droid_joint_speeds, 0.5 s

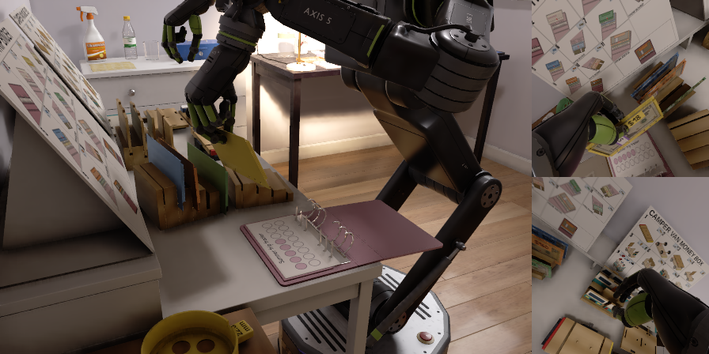R joints 110 57 -100 127 -113 79 -104, 448 -200 248, 0 0 -100, 100 -6 0, 12, tips 15 34 124, 23 60 126, 6 61 125, -10 40 66, -21 39 59. L joints 70 44 -57 100 65 -94 45, 508 202 190, -29 -4 -96, -96 5 29, 0, tips 16 -41 124, 20 -57 126, 3 -55 125, -10 -40 66, -22 -39 59. Torso joints 382. Base. Camera 752 850 418, -40 -82 -41, -90 44 0

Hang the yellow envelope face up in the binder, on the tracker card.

[0.00, 0.00, 0.00, 0.00, 0.00, 0.00, 0.00, 0.88, 0.000, 0.000, 0.000, 0.000, 0.000, 0.000, 0.000, 0.000, 0.000, 0.000, 0.000, 0.000, 0.000, 0.000, 0.000, 0.05, -0.07, -0.09, -0.71, 0.39, -0.20, -0.61, 1.00, 0.000, 0.000, 0.000, 0.000, 0.000, 0.000, 0.000, 0.000, 0.000, 0.000, 0.000, 0.000, 0.000, 0.000, 0.000, 0.000, 0.000, 0.000, 0.000]
